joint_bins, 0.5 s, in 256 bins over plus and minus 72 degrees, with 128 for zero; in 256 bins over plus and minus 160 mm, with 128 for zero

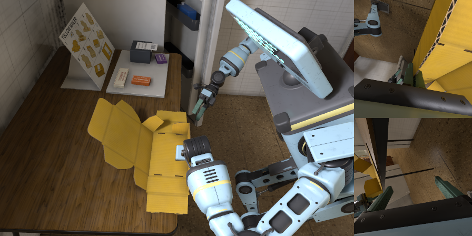R joints 77 91 -83 126 132 -11 8, 400 -292 696, 46 67 -59, -23 -55 -80, 110. L joints 100 45 -70 121 86 -68 162, 445 69 792, 2 -56 -83, 100 2 1, 2. Torso joints 276. Base. Camera 533 767 1577, -3 -76 -65, -100 -3 8

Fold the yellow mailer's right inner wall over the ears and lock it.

145 117 120 127 75 125 188 255 128 128 128 128 128 128 128 0 128 128 128 128
